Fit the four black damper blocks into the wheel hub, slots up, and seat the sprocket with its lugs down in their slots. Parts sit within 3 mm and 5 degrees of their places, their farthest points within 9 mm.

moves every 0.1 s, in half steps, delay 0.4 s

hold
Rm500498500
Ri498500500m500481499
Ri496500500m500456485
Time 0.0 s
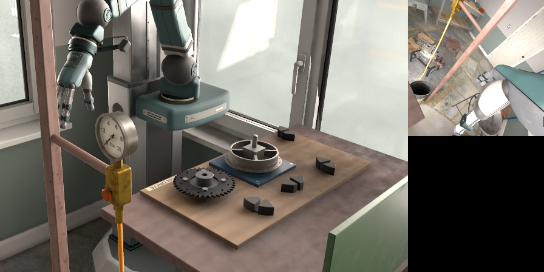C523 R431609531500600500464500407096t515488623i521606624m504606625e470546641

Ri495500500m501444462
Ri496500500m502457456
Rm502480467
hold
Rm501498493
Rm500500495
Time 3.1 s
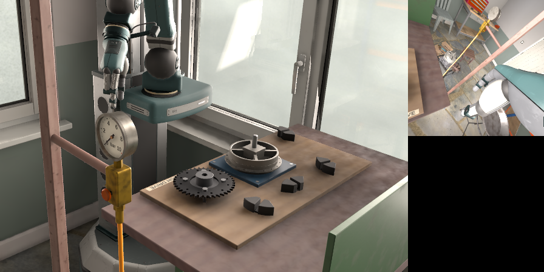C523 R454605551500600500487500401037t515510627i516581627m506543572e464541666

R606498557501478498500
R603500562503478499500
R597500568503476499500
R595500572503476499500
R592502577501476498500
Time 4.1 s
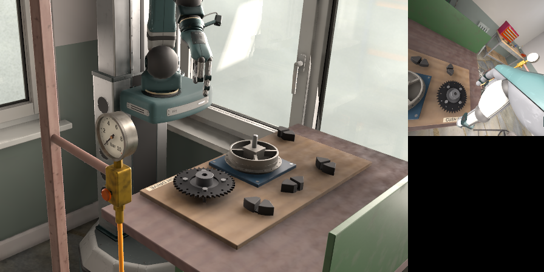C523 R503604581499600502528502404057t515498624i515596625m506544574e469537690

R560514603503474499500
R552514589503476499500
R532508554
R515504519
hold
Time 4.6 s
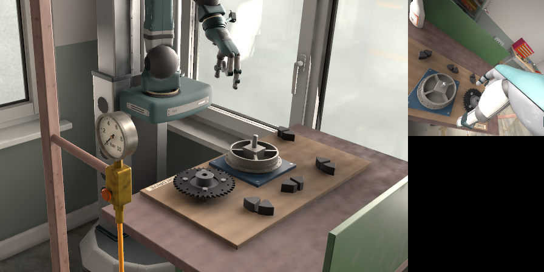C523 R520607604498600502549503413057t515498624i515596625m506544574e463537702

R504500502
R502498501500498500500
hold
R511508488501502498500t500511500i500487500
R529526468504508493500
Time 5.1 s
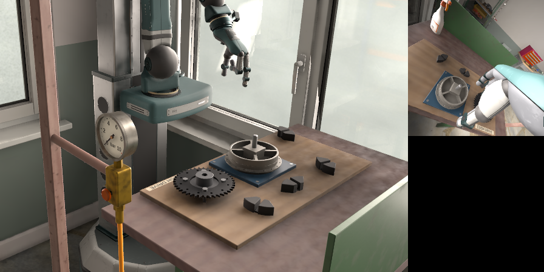C523 R525608614498600503556503417057t515498624i515596625m506544574e459538706

R545544447504514488500t500511500i500489500
R554554434503518486500t500503500
R559556429503518486500t500503500
R560558428504518484500t500501500i500497500
R560558428502520483500t500509499i500490499m500500498
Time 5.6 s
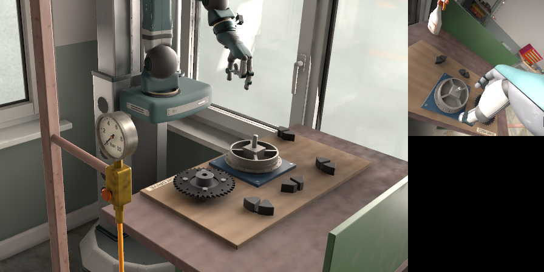C523 R529611610501600504553503415042t515507625i515584625m506544574e461538703

R560558428502520483500t500502500i500497500m500500501
R560558428502518483500i500503500m500500501
R561558426502518483500m500500501
R560558428502518483500
R559560429504518484500i500501500
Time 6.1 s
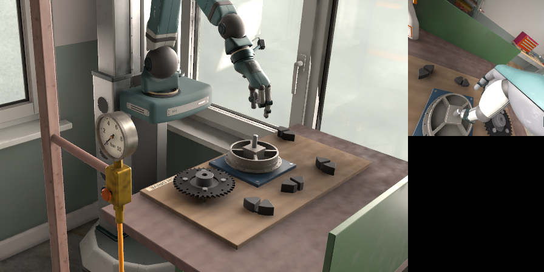C523 R545626592514599507539501408032t515513624i515577625m506544573e475537682

R549562438504516484500
R538560450502514488500
R523544469500508491500
R510520485
hold
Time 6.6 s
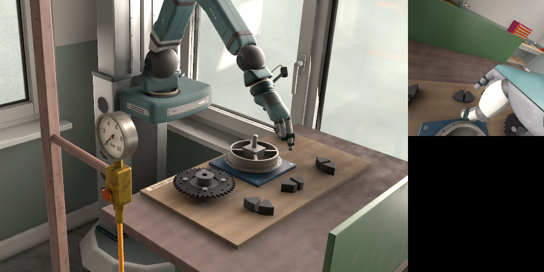C523 R560641574528596508524501403036t515512625i515582625m506544574e490545661

R498500499
hold
hold
R502510488500502500500t500499500i500501500
R506524476
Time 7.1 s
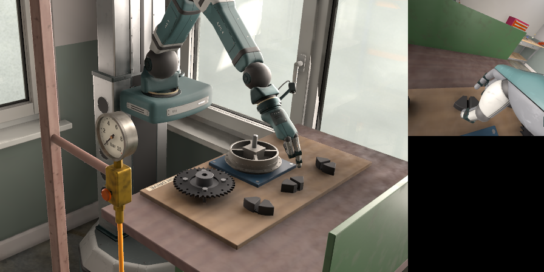C523 R565648568533594506519500402036t515512625i515582625m506544574e496551653

R505538478
R503544486
R501546494
R499544497t500504500i500496500
R500538500m500500499
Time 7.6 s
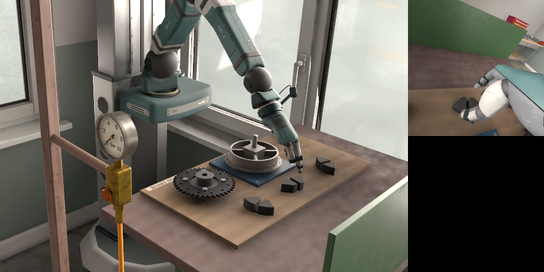C523 R566651565533594506518500402037t515511625i515583625m506544574e497553651

R500528500m500500499
R500516500t500503500i500497500
Rt500499500i500499500m500500501
Rt500503500i500496500m500500499
R500500500t500504500i500495500m500500501
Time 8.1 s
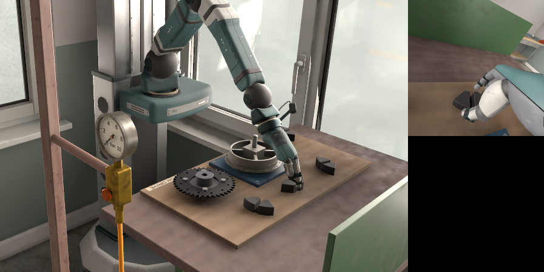C523 R566662564533594506518500402033t515514625i515580625m506544574e501558645

hold
Rt500505500i500495500
Rt500505500i500501500
Rt500503499i500497499m500500499
Rt500503499i500496499m500500497
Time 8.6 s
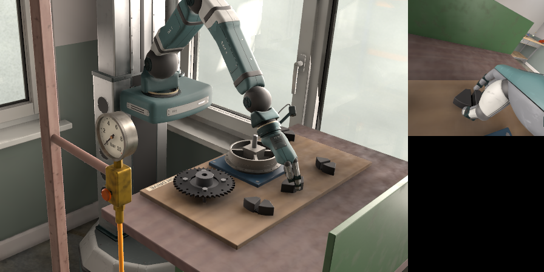C523 R566663564533594506518500402027t515517625i515575625m506544574e501559645

R500500500499498502500t500503499i501494499
R503498499498490508500m500500497
R503498499496480516500i500496500m500500497
R504498500495474522500m500500497
R504498500494470524500
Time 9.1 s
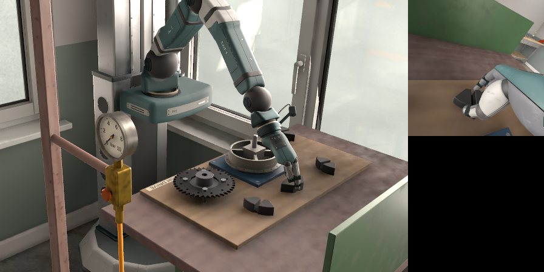C523 R566663564533594506518500402025t515519624i515574625m506544573e501559645

R504498500492468523500
R504500500490470522500
R504500502490472518500
R504498502491474516500
R504486502494484511500
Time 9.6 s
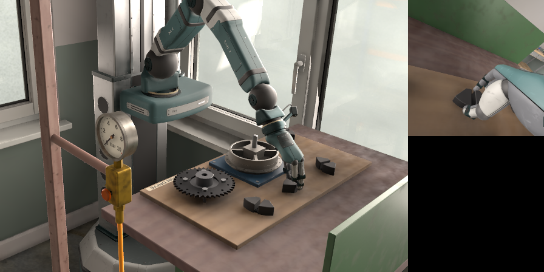C523 R566663564516598507538500407024t515519624i515573625m506544569e502560644

R502474501
R500458500
R500452500
R500466500
R500486500500500500500
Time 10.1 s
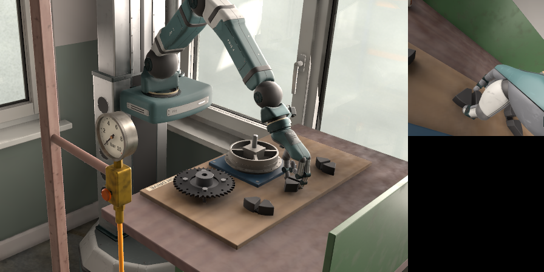C523 R566663564502600502555501417024t516519624i515573625m506544569e503560644

R500498500
hold
R498496504t499505499i501495499
R486480517501502498500t499507499i501494499m500501498
R470462534501504498500
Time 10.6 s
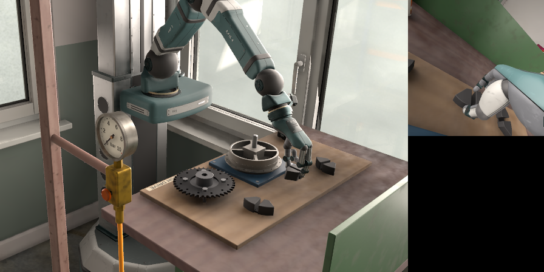C523 R566654564502600502556500417024t516520624i515573625m506544568e501557647

R456448551502506496500i501494499m500500497
R447448560502506496500m500500498
R443448567502508496500t501506499
R441450568504508497500
R441450568504508497500
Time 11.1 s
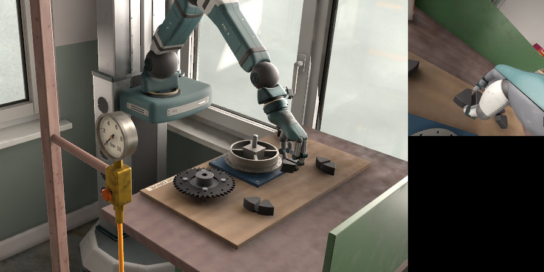C523 R563649569503600502554500416023t515520624i515572625m506544567e498554651

R441452568504508497500
R439458571504508497500
R439472571504508497500
R445508564504508497500
R455546553504506497500
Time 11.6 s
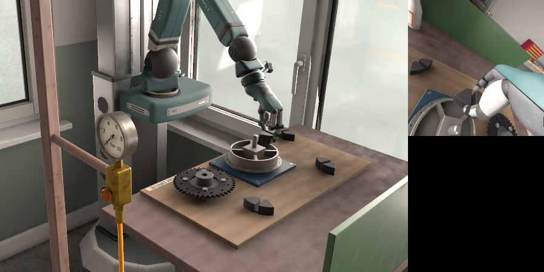C523 R548636586507600503548499412023t515521624i516572625m506544565e485542668

R471570532503504499500
R485570515
R495546504
hold
R500502500
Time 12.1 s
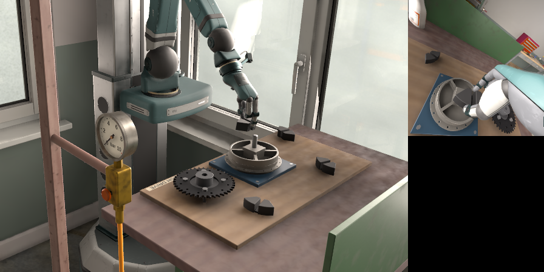C523 R535638602511599505542500409023t515521624i516572625m506544565e473537685

hold
R499502497
R498512499499502497500
R500524500497502496500
R500528500
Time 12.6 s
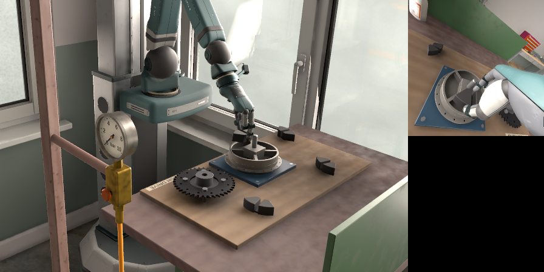C523 R534646603510599505542500409023t515521624i516572625m506544565e475538681

R500522500t500504500i500495500
R500512500t500502500i500499500
R500506500t500499500i500502500
Rt500498500i500504500
Rt501497500i500504500
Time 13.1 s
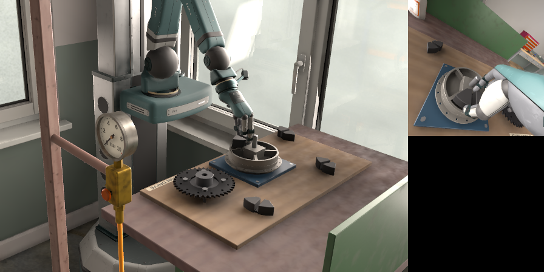C523 R534650603512599504541498409023t515520624i516572625m506544565e477538679

hold
Ri500504500
hold
Ri500504500
hold
R500500500i500504501
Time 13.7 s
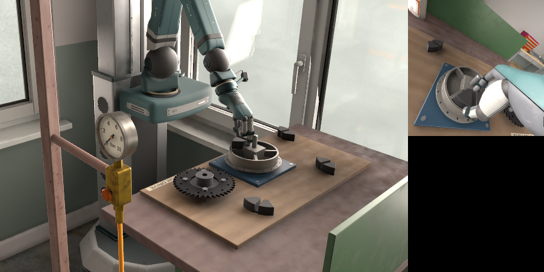C523 R534651603512599504541498409027t515517624i515573625m506544565e478538678

R500486500
R501472498501502498500t500506500i500497501m500499509
R500472500502504496500t500512500i500488500
R498484499501508494500t500512500i500487500
R496494500504516488500t500502500i500497499
R494498499505524482500t500505499i500494498m500500499
R493498501507528479500t500503500i500497500m500500501
R494500499505528478500t500503500
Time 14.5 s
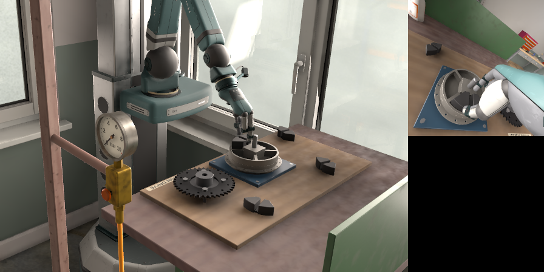C523 R534647603513599504540498408022t515521624i515573626m506543572e476538681

R494502499506528476500t500499500i500502500m500500501
R493504501505528478500t500504499i500496499m500501499
R493504501506522481500t500499500i500499500m500501500
R496506500503516486500t500503500i500495500m500500499
R498514499502508492500t500504499i500495499m500500497
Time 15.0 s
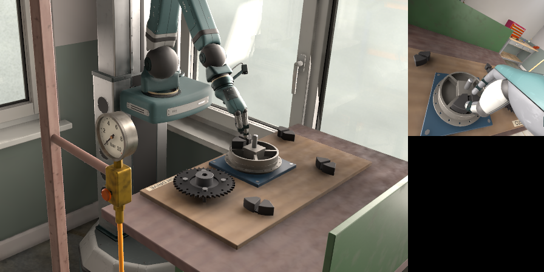C523 R533646603529596504521498402010t515529624i516564625m506543574e474537683

R498522499t500505499i500494498
R497526501t499499501i499503501m500500501
R500532500t499497501i499506501
R500534500502500501500i499508502
R500536500t498496501i498509502
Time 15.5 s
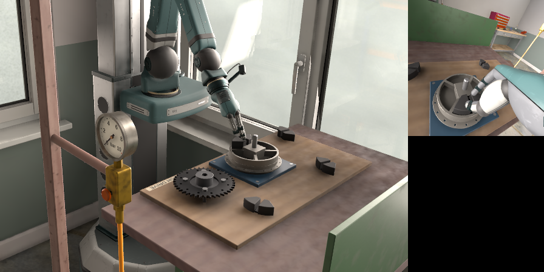C523 R533647603543590501503499400006t516531624i516561625m506544573e474537682

R500526500t498495501i498509502
R499524502t497494502i498510502
hold
Rt496492502i498511502
R499520497t496484502i498518502
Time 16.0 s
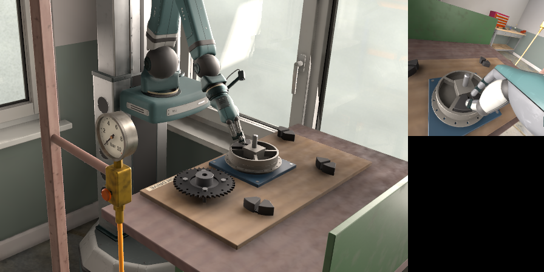C523 R533651602544590501503499400004t517533623i516559624m506544574e477538678

R500496491t495469500i498532500
R502470479500498504500t495457498i499543497
R508466443496492512500t497460496i501539495
R513476409495488518500t501490499i501509499
R518500387495486522500t503507501i501490502
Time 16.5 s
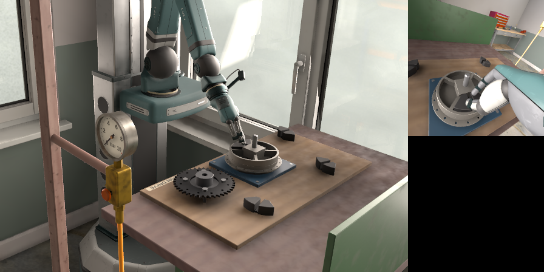C523 R533651602544590501503499400007t517532624i516564625m506544574e477538678

R515512383495486522500t502513502i500484503
R514518385495484522500
R514518385494484519500
R516520386494482519500
R514520385496482520500
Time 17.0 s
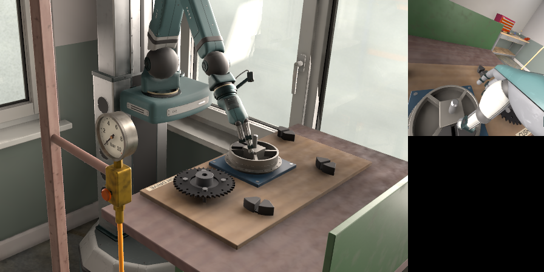C523 R536647583531595502511498401056t514499624i515595624m506544574e480540671

R514520385496480520500
R515520388494480519500
R513518400496482516500
R510514419497486514500
R505508453
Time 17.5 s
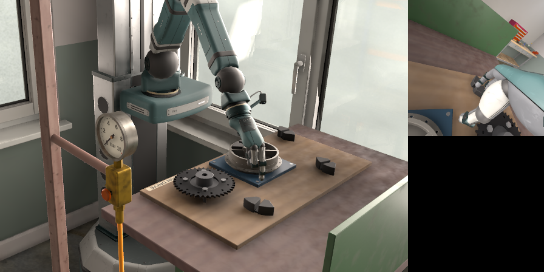C523 R539652554513599502527499404047t515504624i515589625m506544574e489551649

hold
hold
hold
R500516500
R498532499501502498500t500505500i500495500
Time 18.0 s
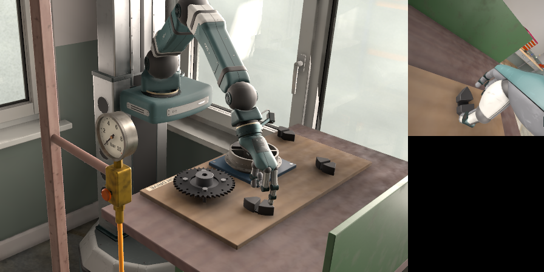C523 R541656535501600502538501408047t515504624i515589625m506544574e494566633

R498538499m500500499
R500530500m500500501
R499518502t500504500i500495500m500500499
Rt501501500i500499500m500500501
R500500500
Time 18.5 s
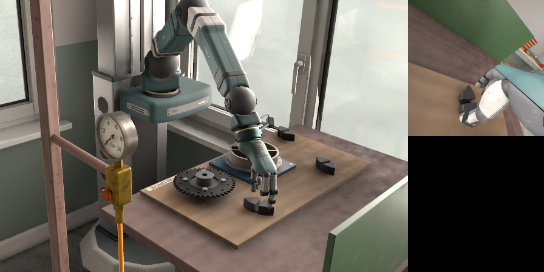C523 R541660535502600501537500407044t515506624i515587625m506544574e494567632

Rt500504500i500495500
hold
hold
Rt500501500i500499500
R500500500499502497500t501504500i500497500m500500498
R498500499502512492500m500500497
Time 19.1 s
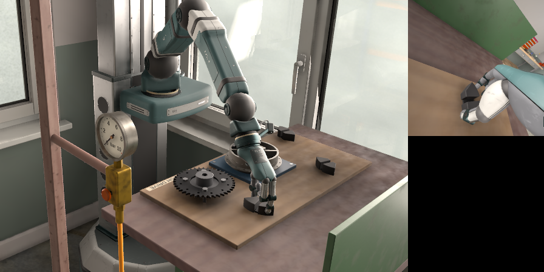C523 R541663535502600501537500407038t515510624i515583625m506544574e495569631

R496500498506522485500i500496500
R496500500506528481500t500504500m500500497
R496500500505530478500i500495500m500500497
R496502500503530477500m500500497
R493502501503530477500
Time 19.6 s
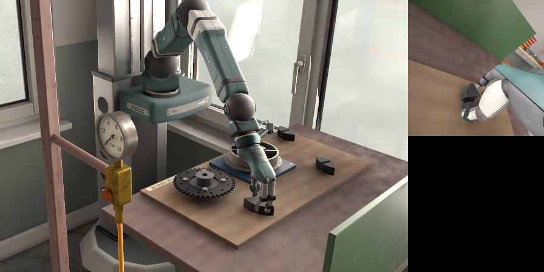C523 R541663535504600501534500406034t515513624i515580625m506544573e495568631

R493502501502530476500
R495502502500530475500
R496502503498528474500
R496502503498526474500
R495502502497524476500
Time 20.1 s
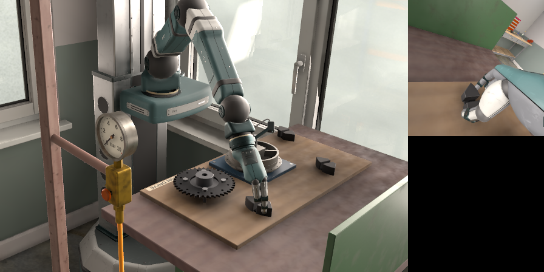C523 R541663535522598502511500401034t515513624i515579626m506544569e493567632

R495502502496522478500
R496490503497514485500
R499476502
R500458500
R500452500
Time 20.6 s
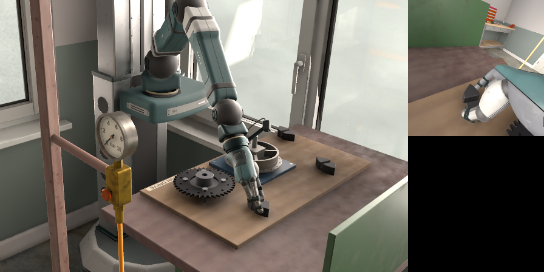C523 R541663535543590494486500401033t514513624i515579626m506544569e492565633

R500464500
hold
hold
hold
R498486524501496503500t502506500i501495500
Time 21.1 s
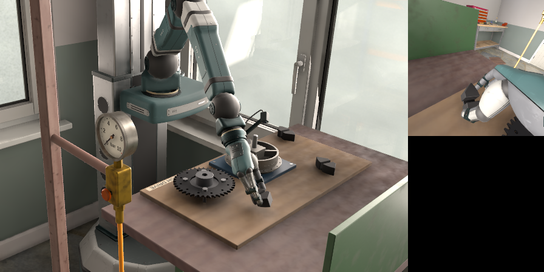C523 R540656535550586489478500402034t514513624i515579626m506544569e491561636

R495474552501492507500t502507499i501494499m500500498
R490466577500488509500t502508499i501493499
R489472587501484512500t500508499i500492499m500500497
R490476595502484513500m500501498
R489478596502482513500t500507500m500501498
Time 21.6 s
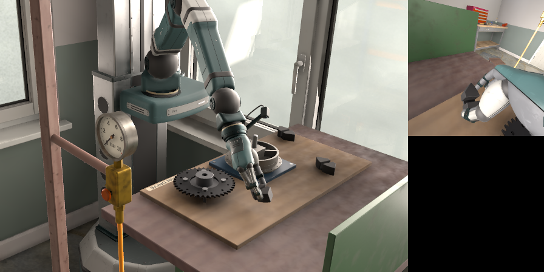C523 R540654536549586490479500402033t515513624i515579626m506544569e490560638

R491478597502482513500
R491480597502482513500
R490482599502480513500
R491486597501480512500
R492498582501484510500
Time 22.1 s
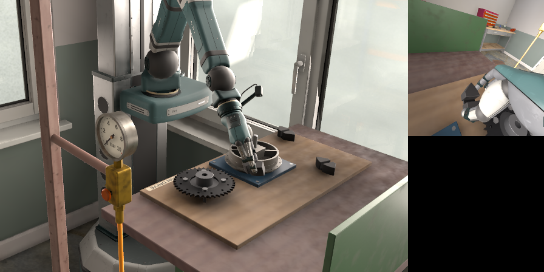C523 R537647558542591495492498400033t515514624i515578625m506545565e485548654

R494510561502488508500
R500512534502492505500
hold
hold
hold
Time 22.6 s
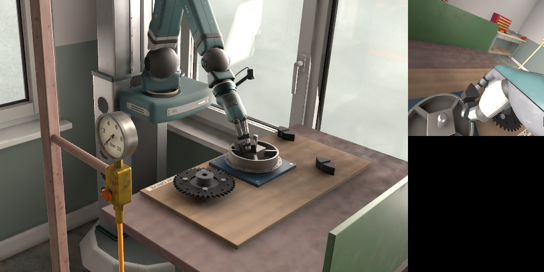C523 R534643581533594500506498400033t515513625i515578625m506545565e479540671

R500516500
R500530500
R501534498
R500526500t500506500i501495500
R499514502t499502500i500498500
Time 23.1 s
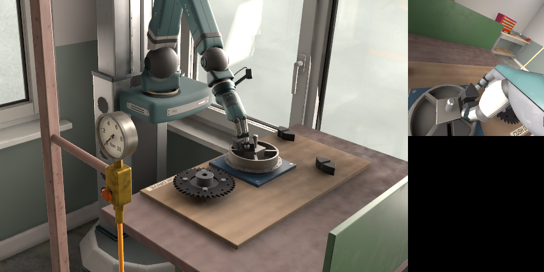C523 R533645587531595503511499401033t515513625i515578625m506545565e479539673

Rt499499500i500501500
Rt498496500i499503500
Rt499495500i500505500
hold
Rt498495500
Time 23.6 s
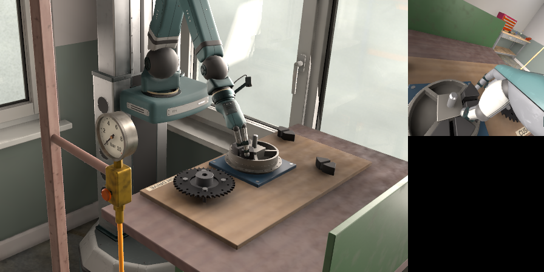C523 R534651587531595503511499401033t517513625i515578626m506545565e481541669

hold
R500498500t498495500
R500484500t498495500
R500470500t498503500i500494500m500499510
R500474500499498502500t500510500i500488500
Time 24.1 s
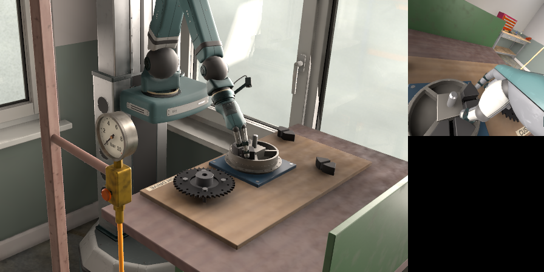C523 R533651587531595503511499401039t516511625i515584625m506545565e481541669

R500486500499496502500t500509500i500488500
R503496499500494504500t501509500i500488500
R502496501498490508500t500509500i500494500
R503496499495484513500t500510500i500495500
R503496499495476518500t500501499i500496499
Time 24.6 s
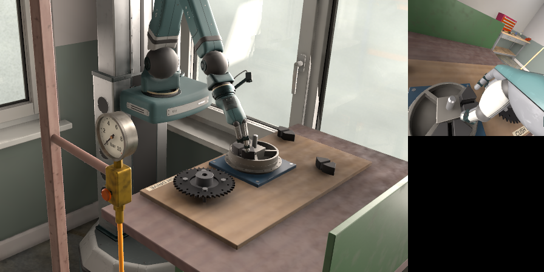C523 R533647587530595503511499401035t514511625i515579626m507543572e479540672

R504498500495472522500t501504498i501492498m500500498
R504498500495470522500t500503499i500498499m499500500
R504500500494472519500t501508499i501496499m500500498
R504502502495474518500i500497500m500500497
R504502502497480514500
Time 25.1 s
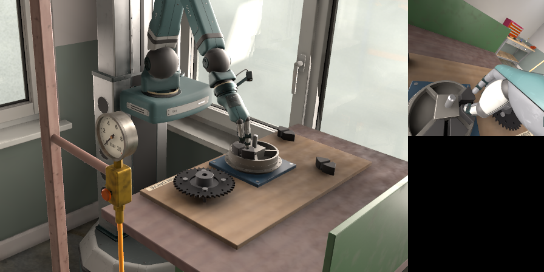C523 R533646587521598503523498403016t515524625i515567625m507544574e479540672

R502502501497486510500t499497501i499504501m500500502
R502510501t499497501m500500502
R500518500m500500502
R500524500m500500501
R499530502i500502501
